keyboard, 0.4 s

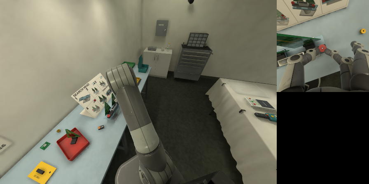R -194 685 684, -34 91 25, 63 2 78, 13, tips 0 -22 174, 30 96 176, 0 15 176, -30 99 175. Camera 794, 0 65 76, 100 0 0

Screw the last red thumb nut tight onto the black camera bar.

> z8 thumb 0 -16 5 index 0 2 0 middle 0 22 8 ring 0 1 0
